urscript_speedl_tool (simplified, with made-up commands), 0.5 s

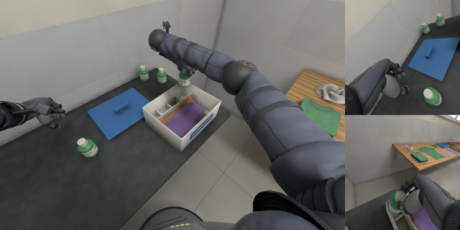R 65 386 615, 5 91 41, 100 -2 -9, 24, tips 14 24 124, 21 64 126, 4 62 126, -13 57 122, -28 59 109. L -400 393 304, -3 99 13, 20 14 -97, 28, tips 15 -25 124, 21 -68 125, 4 -68 126, -12 -69 122, -28 -71 109. Base. Head -15 50. Camera 604, 0 77 64, 100 0 0

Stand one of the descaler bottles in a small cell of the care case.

right: speedl(in_tool([-0.025, 0.001, 0.048, -0.02, 0.00, -0.01]), a=5)
right: rq_move(229)
right: set_thumb([0.003, 0.001, 0.000])
right: set_index([0.001, -0.002, 0.000])
right: set_middle([0.000, 0.000, 0.000])
right: set_ring([0.000, 0.000, 0.000])
right: set_little([0.000, 0.000, 0.000])
left: speedl(in_tool([0.000, 0.000, 0.000, 0.00, 0.00, 0.00]), a=5)
left: rq_move(179)
left: set_thumb([0.000, 0.000, 0.000])
left: set_index([0.000, 0.000, 0.000])
left: set_middle([0.000, 0.000, 0.000])
left: set_ring([0.000, 0.000, 0.000])
left: set_little([0.000, 0.000, 0.000])
set_base([0.000, 0.000, 0.000])
set_head([0.00, 0.00])
